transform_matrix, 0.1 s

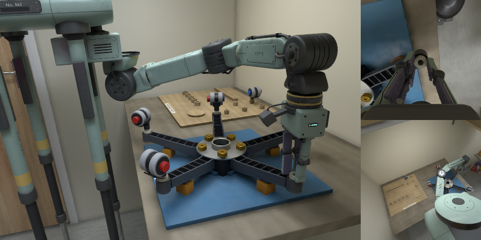R 544 -554 106, 0 0 -100, -18 -98 0, 23. Base. Camera 197 -978 419, 21 91 -35, 97 -25 -6
matrix: 0.983 -0.182 0.000 0.544 -0.182 -0.983 -0.005 -0.554 0.001 0.004 -1.000 0.106; gripper: 0.023
base: 0.000 0.000 0.000

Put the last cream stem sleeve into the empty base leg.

matrix: 0.983 -0.182 0.000 0.544 -0.182 -0.983 -0.004 -0.554 0.001 0.004 -1.000 0.106; gripper: 0.063
